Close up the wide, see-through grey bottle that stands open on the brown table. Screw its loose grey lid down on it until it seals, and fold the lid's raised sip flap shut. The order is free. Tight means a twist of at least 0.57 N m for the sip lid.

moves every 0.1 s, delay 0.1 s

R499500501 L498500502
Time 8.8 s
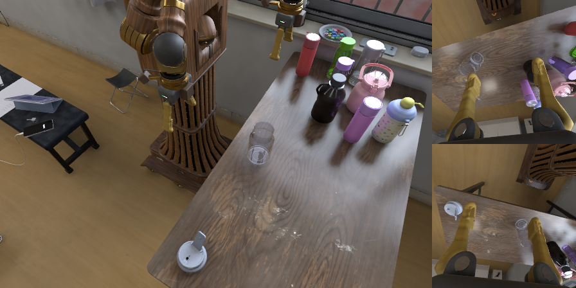C554 R476646381499600501550499587100e473548445 L553634444500600500550500587100e529555515

Le519514493
Le532519497
Le542525501
Le547530501
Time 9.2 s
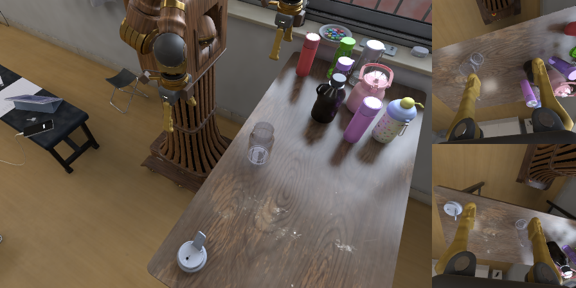C554 R476646381499600501550499587100e473548445 L553634444500600501550499587100e534557517

Le546534500
R498499501 Le544536499
Le542539497
Le539542495
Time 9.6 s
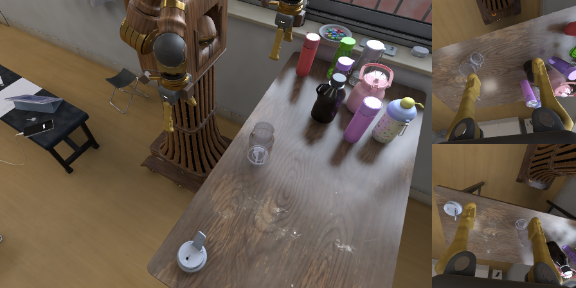C554 R476646381499600501550499587100e473548445 L553634444500600500550500587100e548566520

Le536544493
R498499500 Le531544491
R499501495500497500500 L498504499498502499500
R500505488499493501500 L498509496495504497500e514524494
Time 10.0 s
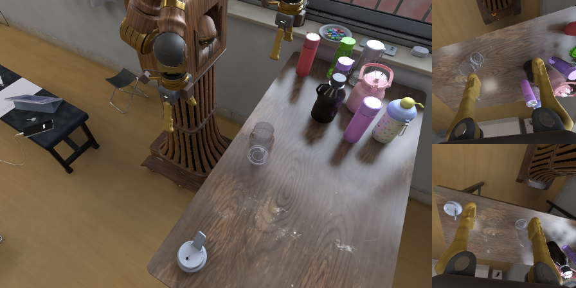C554 R476646381499600501549499587100e473548444 L553634444500600500550500586100e558577521

R502510476499486501500 L496518491490508494500e511518498
R503515464498479502500 L495525487486511492500e512518501
R505520453498473502500 L494533483482515490500e513519503
R506524445497468503500 L493537480480517488500e514521503
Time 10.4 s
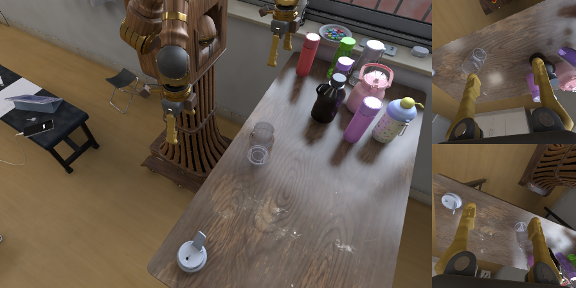C554 R477651369497600500528501596100e473550432 L553643439508598485561507579100e561580523

R507526440497466503500 L492540479478518487500
R507526439496465503500 L491540479477518487500
R507526439496465503500 L491540479477519487500e514528499
R507526439496465503500 L490540480478519487500e515534497
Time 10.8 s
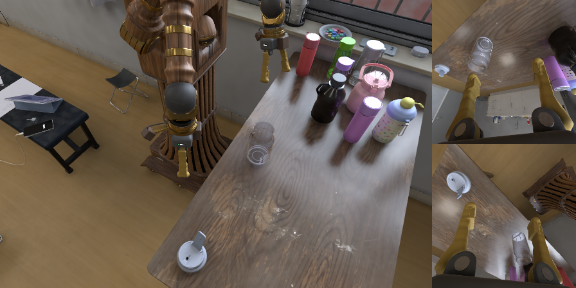C554 R480661348494600495487504599100e472557411 L551657431517589457578515561100e565585524

R507527439496465503500 L490540480478519487500e517543496
R507527440497465503500 L490540480478519488500
R506530443497465503500 L489540480477519488500
R505532448497466503500 L489539482478518488500
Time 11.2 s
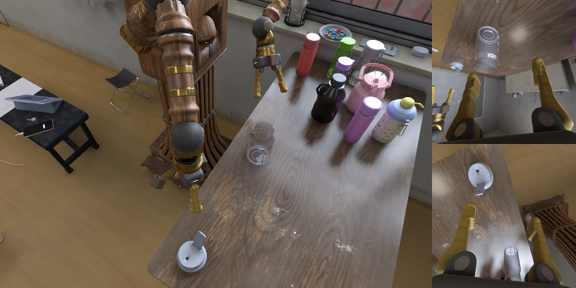C554 R483671327493599490447505585100e470570394 L548671424516571431592515537100e570601523

R504531460497471502500 L491534485481515489500
R502526472498478502500 L492526489485512492500
R501522480498483502500 L493520491488510493500e504574515
R501521484499484502500 L492517491489509494500e497599526
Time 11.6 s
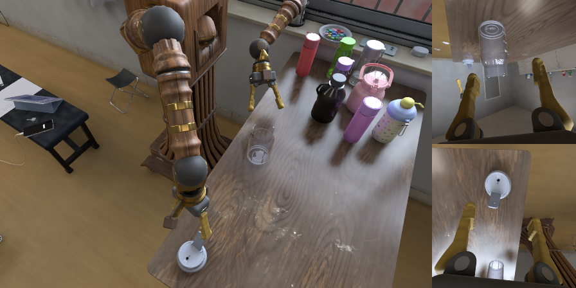C554 R485681315494599487424504565100e468582384 L545681418510554417598511518100e574623525

R501522484499484502500 L495519492489508494500e482621534
R501523484499484502500 L499521493489508493500e466619533
R500524484499484502500 L500523493488508493500e457599527
R500522486499485502500 L500521494489507493500e461569517
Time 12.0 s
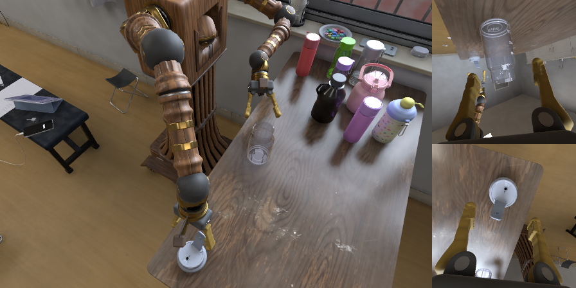C554 R486689309494599485413502549100e467591379 L543687415503543410600505506100e565662536

R499518488500487502500 L498517494490506494500e471542509
R499512493500491502500 L497512496493504496500e483522502
R499506497 Le493508499
hold
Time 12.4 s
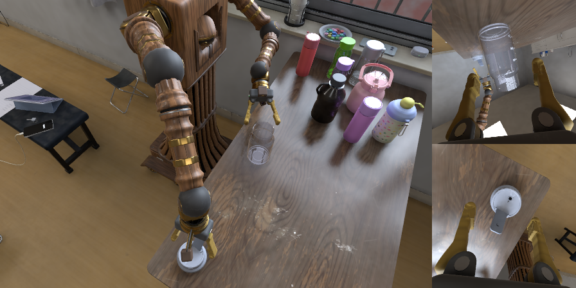C554 R486695305493599485407499538100e467599376 L543692413500535406600500500100e557674540

hold
hold
hold
hold
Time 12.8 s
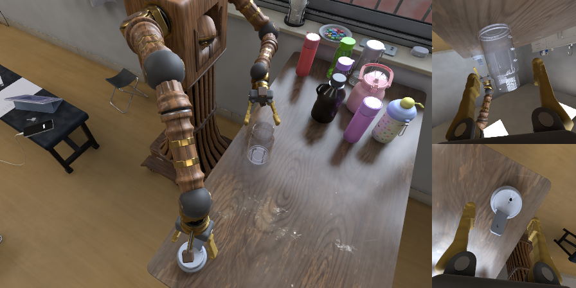C554 R486695305493599485407499537100e467599376 L543692413500534406600500500100e557675540

R497497503 L497499501
L496499502
hold
hold
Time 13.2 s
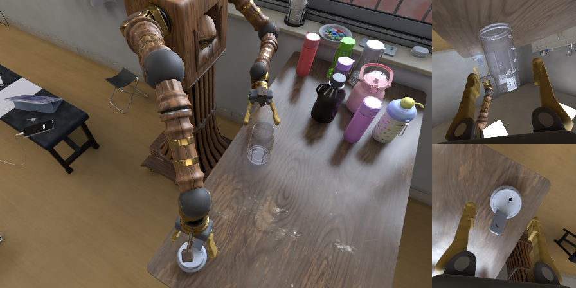C554 R486695305493599484407499538100e467598376 L542692413500534406600500500100e556675540

hold
R496505502501501499500 L497501494e498499489
R494513501502501498500 L495503486e492504482
R491527499505502498500 L492507472e484508469
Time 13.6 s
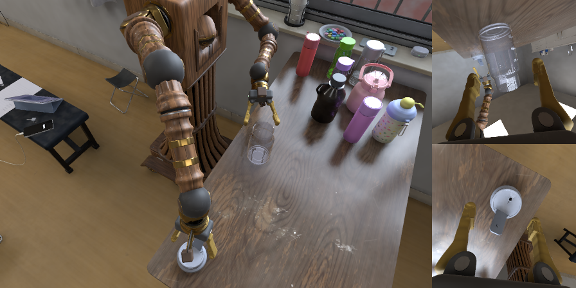C554 R486697305494599486408500538100e467600375 L542693411500534406600500500100e555676538

R489536497506502497500 L491510463e482505460
R490538498505502498500 L492512461
R491534500503502498500 L494511465
R494524502 L497508476
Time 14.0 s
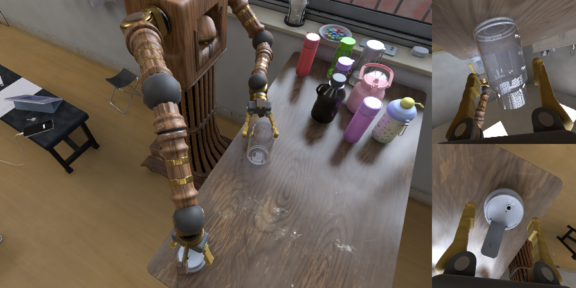C554 R483710303496600492408499540100e464615372 L540697398500534406600500500100e548679526

R496514504 L498504485
R497505504
hold
hold
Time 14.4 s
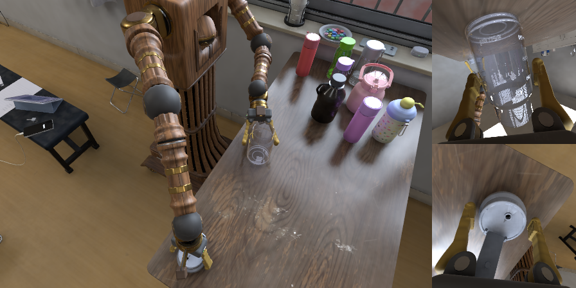C554 R483714303496600493409500541100e464620372 L540698394500534406600500500100e547678522

R497498504500500500460 L497500501500501500460
R497498504500500500460 L497500501500501500460
R497497505499500500460 L498500501500500500460
R497497505499500500460 L497500501500500500490
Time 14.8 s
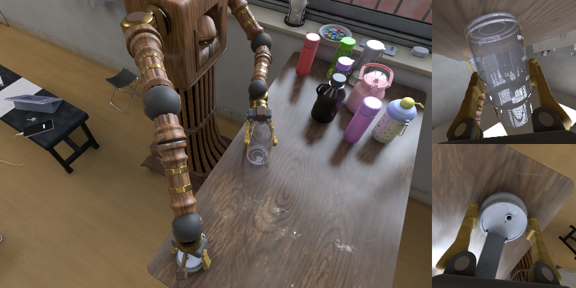C554 R483714303496600493409500541087e464620372 L540698394500534406600500500086e547678522

R498497505499500500490 L497500501500500500490
R498497504500500500490 L497500501500500500490
R497497505500500500490
hold
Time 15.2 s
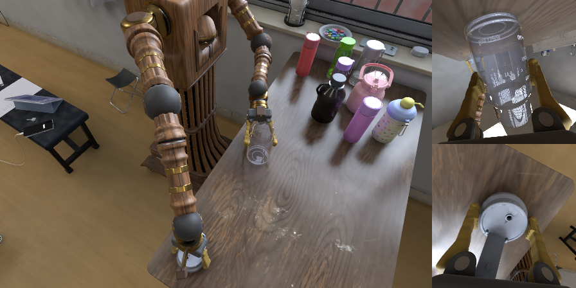C554 R483714303496600493409500541086e464620372 L540698394500534406600500500086e547678522

R497497504
hold
hold
hold
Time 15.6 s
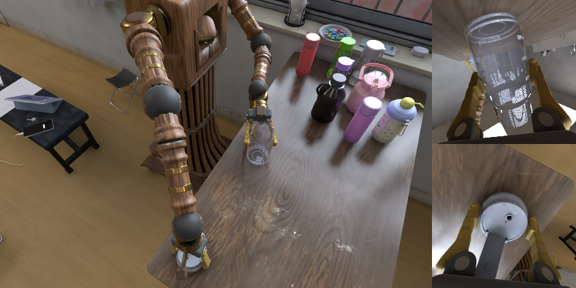C554 R483714303496600493409500541086e464620372 L540698394500534406600500500086e547678522

R497493506
R497488508500499500500
R500480514500496500500
R504472521499492500500
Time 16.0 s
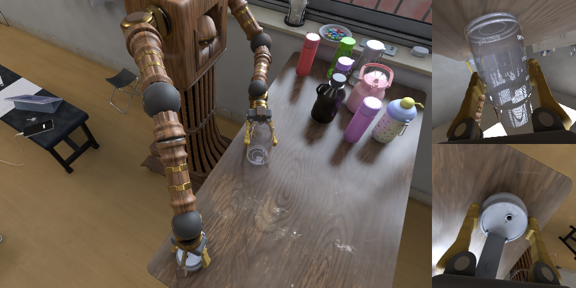C554 R483712304497600493408500539086e464615372 L540698394500534406600500500086e546678522

R510465530499485500500e515459511
R516461538500479500500
R521460544500474501500
R525459548501471501500
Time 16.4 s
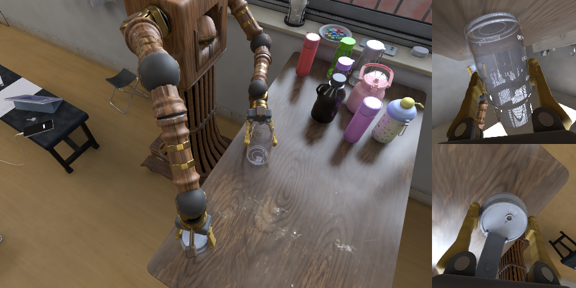C554 R488700316499600491402501518086e465595377 L540698394500534406600500500086e546678522

R526459549501470501500
R527459550501469500500
R527460550501469500500e499470517
R527460550501469500500e494475514
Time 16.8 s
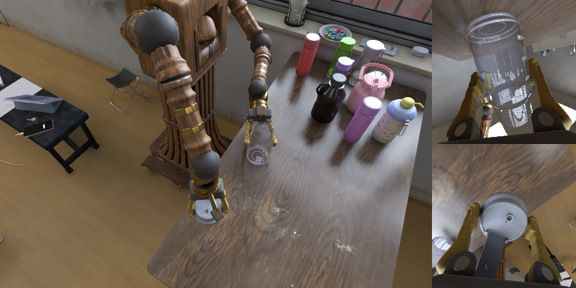C554 R498686333502600491402501481086e464577385 L540698394500534406600500500086e546678522

R528460550501469500500e491480511
R528460550501469500500e491485509
R528463551500468501500e494489508
R528467552500468501500e498494505
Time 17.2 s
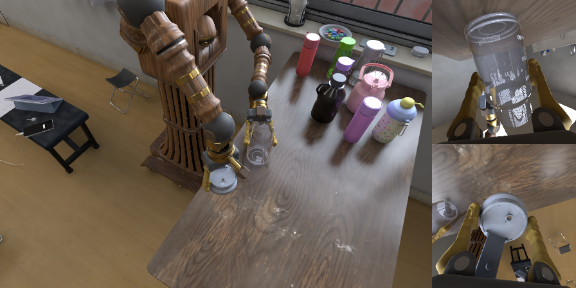C554 R508673350505600493416501446086e457566391 L540698394500534406600500500086e546678522

R529474554500469500500e504498502
R530481556501469500500e509504499
R530487558501469500500e515508497
R531492560501469500500e520512495
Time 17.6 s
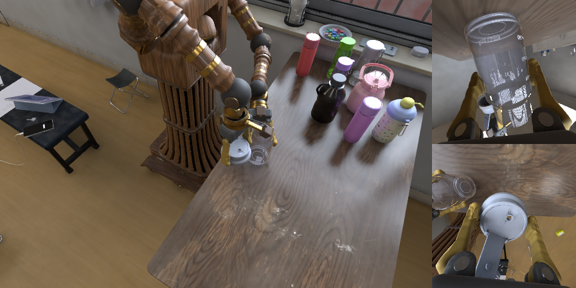C554 R519665369507600495442500419086e455563394 L540698394500534406600500500086e546678522

R530494559501470500500e525514494
R529496557500472500500e530514497
R524500548500476500500e531514499
R519504538501481499500e530517497
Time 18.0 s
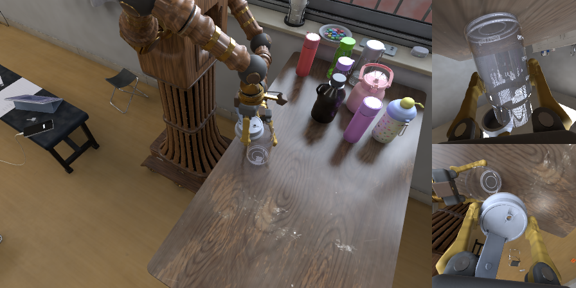C554 R530664388507600497473499404086e460564395 L540698394500534406600500500086e546678522

R511507525501488499500e524519492
R505509513e519520490
R501507506
R499505502500499500500
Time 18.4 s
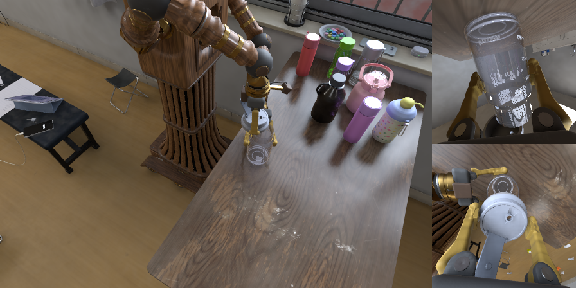C554 R533667395508600499483500401086e463567394 L540698394500534406600500500086e547678522

R499502501
hold
hold
hold
hold
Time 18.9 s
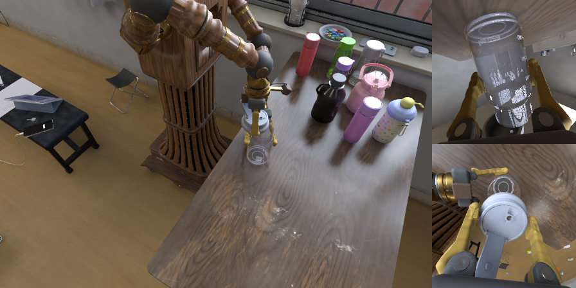C554 R533668395508600499484500401086e464567393 L540698394500534406600500500086e547678522

hold
R497500500
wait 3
R502500501
R506502501
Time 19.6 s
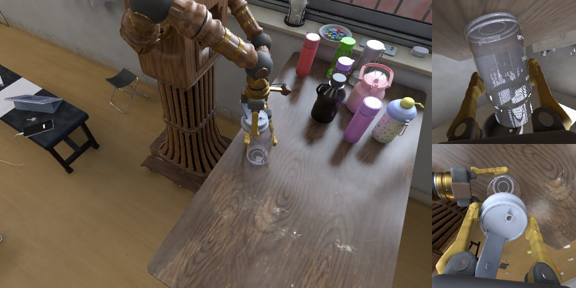C554 R533668394508600499484500401086e464567393 L540698394500534406600500500086e547678522

R512506502
R516509502
R517510502
R515510502500500499500
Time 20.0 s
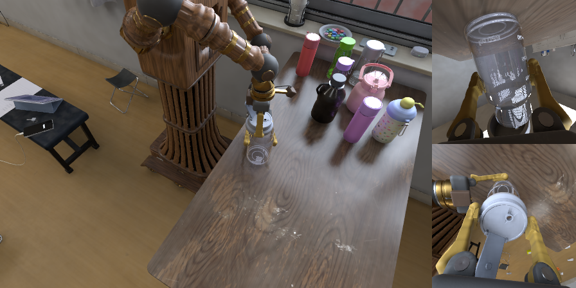C554 R538671395507600499483500401086e469570394 L540698394500534406600500500086e547678522

R509510502
R504509501
R500508501
R498507501
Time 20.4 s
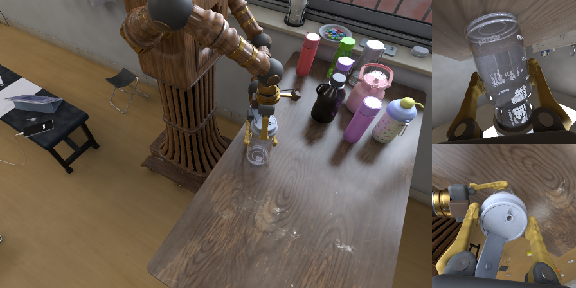C554 R541674395508600499484501401086e473572394 L540698394500534406600500500086e547678522

R498505501
R498504501
hold
hold
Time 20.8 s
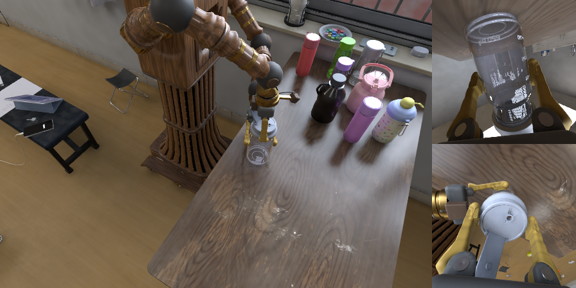C554 R541676395508600499484501401086e474573394 L540698394500534406600500500086e547678522

hold
R499502501
R499505501
R499509500
R498511500500501500500
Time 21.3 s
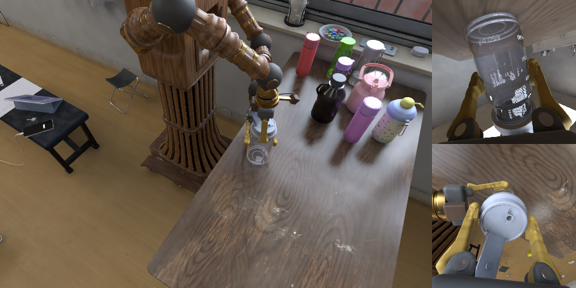C554 R541678395508600499483501401086e475574394 L540698394500534406600500500086e547678522

R498511500500507500500
R499508501500516500500
R499504501499532500500
R499501501500547500500
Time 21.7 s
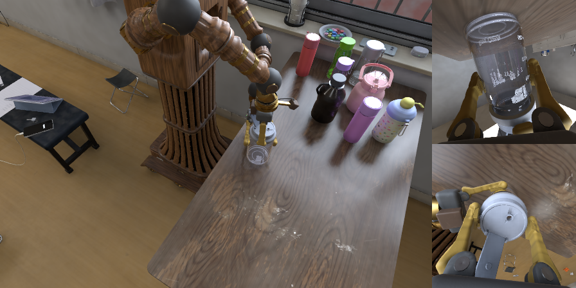C554 R541681395508600498466500406086e478573396 L540698394500534406600500500086e547678522

R498501500500559499500
R498501500500565499500
R498501500500568499500
R498501500500568500500
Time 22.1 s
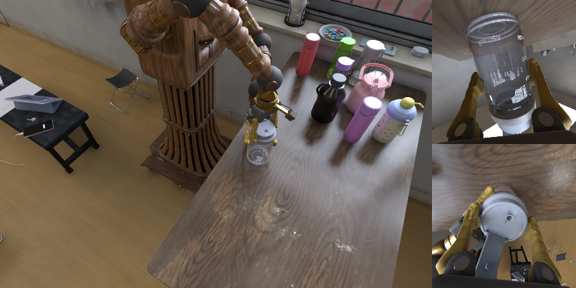C554 R541681394504600493412500453086e484569407 L540698394500534406600500500086e547678522

R498501500500569499500
R498501501500569499500
R498501501499569499500
R498501501499568500500
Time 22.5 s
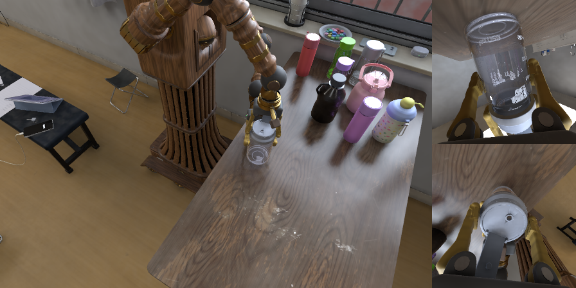C554 R540681394497600493406500534086e491568416 L540698394500534406600500500086e547678522

R498501501499568499500
R499501501499568499500
R499501501499569499500
R499501501499569500500
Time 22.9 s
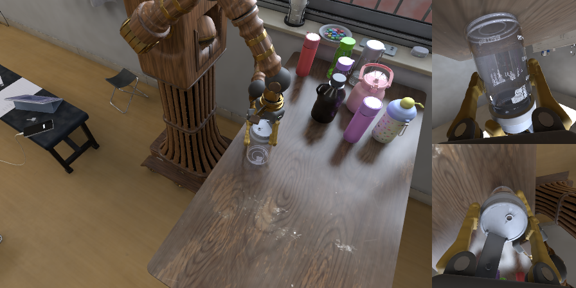C554 R540681395492600497460500592086e495569423 L540698394500534406600500500086e547678522

R499501501499569500500e522520514
R499501502499568500500
R499501502499568500500
R500501501499568500500
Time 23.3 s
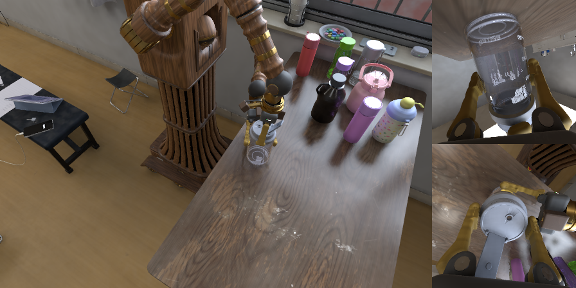C554 R540682395493600503541500591086e499571429 L540698394500534406600500500086e547678522

R500501501499569500500e514518502
R500501501499569500500e510515496
R500501501500569500500
R500501501500569500500e509513495
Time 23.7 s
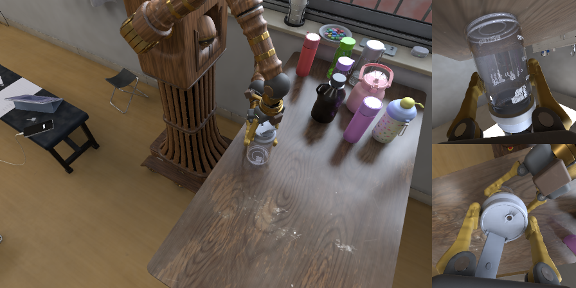C554 R540682396498600507595500532086e500572431 L540698394500534406600500500086e547678522

R500501501500568501500e508512494
R500501500500568500500e507511494
R500501500501569500500e507511494
R500501500501569500500e508511498
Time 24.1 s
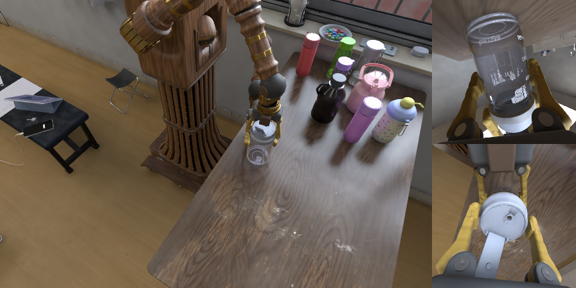C554 R541682396504600507588500453086e499570432 L540698394500534406600500500086e547678522

R500501500501569500500e509512499
R499501500501568500500e508511498
R499501500501567499500e508511497
R499501500501563499500e508511496
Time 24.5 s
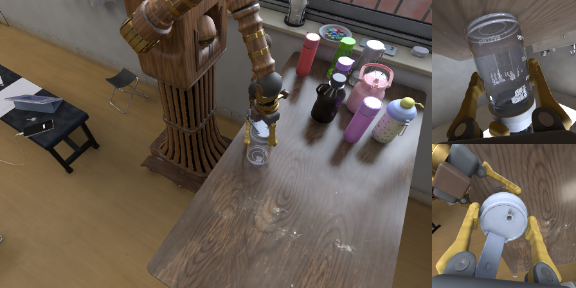C554 R541682395508600502525500403086e499569433 L540698394500534406600500500086e547678522

R499501500501551500500e510513499
R499501500501537500500
R499501501500521500500
R499501501500510500500
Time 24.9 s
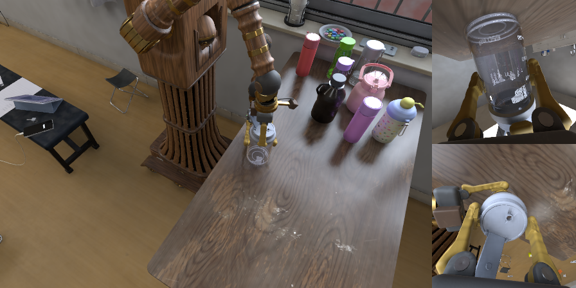C554 R541682395508600498476500403086e499569436 L540698394500534406600500500086e547678522

hold
hold
hold
R499501501501501499514
hold
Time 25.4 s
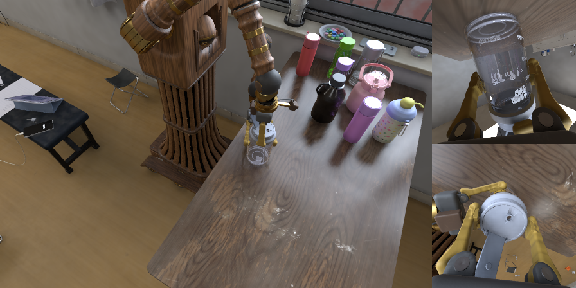C554 R541682395508600498474500404086e500570436 L540698394500534406600500500086e547678522

hold
R498499501500500500500
R496496503500498501500
R492491505500495502500e504505496
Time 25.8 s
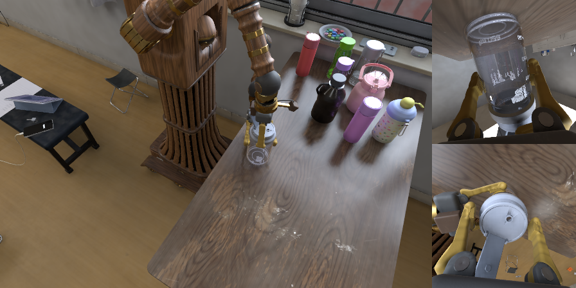C554 R541682395508600498473501404100e500570436 L540698394500534406600500500086e546678522

R484482509500491503494e497497498
R475472513501487505500e488487500
R467466518501486505467e481481503
R463464521501488505500e478478508
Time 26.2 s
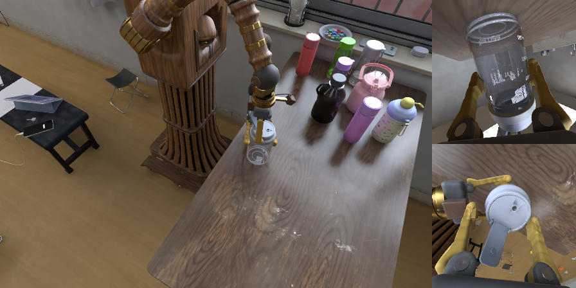C554 R536676398504600499484500401091e493562438 L540698394500534406600500500086e547678522

R464469520500492503462
R471477516500496502500
R481486511
hold
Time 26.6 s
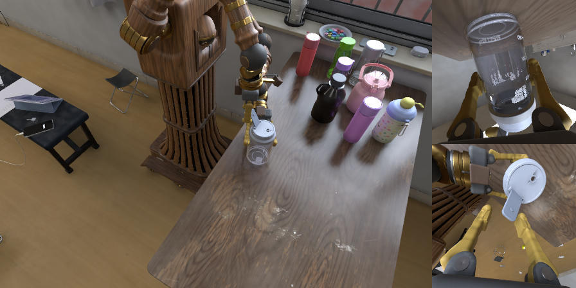C554 R525666404501600499494499400046e483554443 L540698394500534406600500500086e546678522

hold
hold
R498499501500500500460
R498499501500500500460
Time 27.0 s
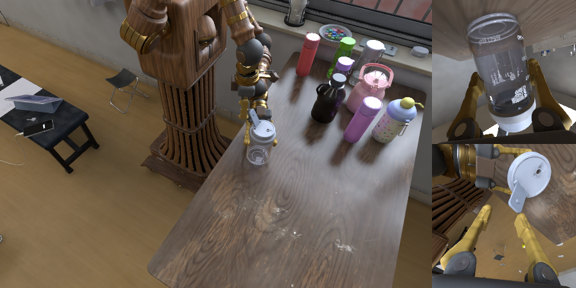C554 R523665405500600500494500400046e483553444 L540698394500534406600500500086e546678522

R498499501500500500460
R499499501500500500467
hold
hold
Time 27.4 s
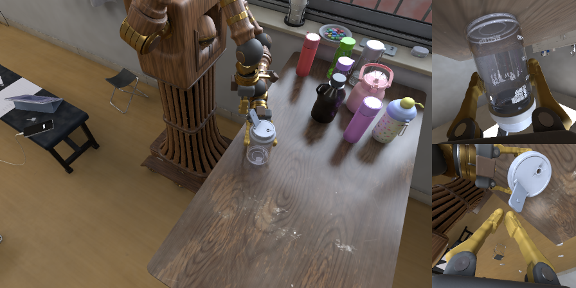C554 R523665405500600500494500400000e483553444 L540698394500534406600500500086e546678522

R501500500
R504500497
R511500493
R520499489
